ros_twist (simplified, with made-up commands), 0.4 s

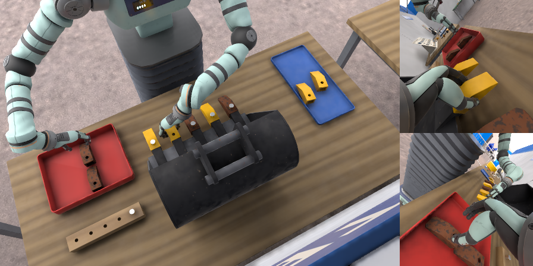R 302 -442 102, 0 0 -100, 0 100 0, 48, tips 13 9 105, 20 69 105, 5 70 106. L 385 -121 66, 0 1 -100, -3 100 1, 33, tips 14 -16 105, 19 -61 105, 4 -62 105. Base. Camera 895 -206 1051, -41 16 -90, 44 90 -4

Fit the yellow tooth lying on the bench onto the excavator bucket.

right_twist: {linear: {x: 0.005, y: 0.020, z: 0.004}, angular: {x: 0.00, y: 0.00, z: 0.00}}
right_gripper: {position: 0.047}
right_thumb: {thumb_x: 0.001, thumb_y: 0.004, thumb_z: 0.000}
right_index: {index_x: 0.000, index_y: -0.005, index_z: 0.000}
right_middle: {middle_x: 0.000, middle_y: -0.005, middle_z: 0.000}
left_twist: {linear: {x: -0.001, y: -0.001, z: -0.001}, angular: {x: 0.00, y: 0.00, z: 0.00}}
left_gripper: {position: 0.018}
left_thumb: {thumb_x: 0.001, thumb_y: 0.007, thumb_z: 0.003}
left_index: {index_x: 0.000, index_y: -0.004, index_z: 0.003}
left_middle: {middle_x: 0.002, middle_y: -0.003, middle_z: 0.002}
cmd_vel: {linear: {x: 0.000, y: 0.000}, angular: {z: 0.000}}
